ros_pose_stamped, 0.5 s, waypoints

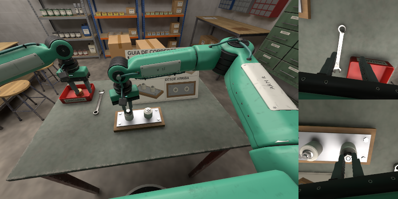R 483 45 90, 0 0 -100, -22 98 0, 16. L 602 260 131, 1 0 -100, 1 100 0, 52. Base. Camera 137 -10 490, 70 -10 -70, -13 -99 0
right_pose: {position: {x: 0.4830, y: 0.0449, z: 0.0895}, orientation: {x: 0.109, y: -0.994, z: -0.001, w: 0.001}}
right_gripper: {position: 0.0161}
left_pose: {position: {x: 0.6015, y: 0.2603, z: 0.1305}, orientation: {x: 0.004, y: 1.000, z: -0.001, w: 0.005}}
left_gripper: {position: 0.0518}
base: {forward: 0.0000, left: 0.0000, turn_left: 0.000}

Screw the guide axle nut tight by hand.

right_pose: {position: {x: 0.4829, y: 0.0450, z: 0.0897}, orientation: {x: -0.418, y: -0.909, z: -0.001, w: 0.001}}
right_gripper: {position: 0.0001}
left_pose: {position: {x: 0.6014, y: 0.2604, z: 0.1305}, orientation: {x: 0.004, y: 1.000, z: -0.001, w: 0.005}}
